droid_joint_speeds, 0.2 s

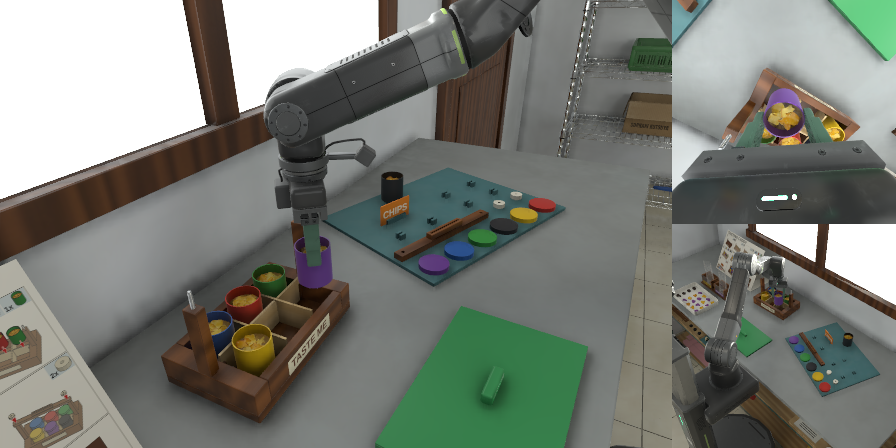R joints -30 61 50 0 69 -10, 674 280 159, 0 -1 -100, -64 77 0, 55. Torso joints 531. Base. Camera 299 759 526, 50 -73 -48, -84 -54 -5

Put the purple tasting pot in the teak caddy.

[-0.24, 0.37, -0.72, 0.00, 0.34, 0.24, 0.54, 0.000, 0.000, 0.000, 0.00]
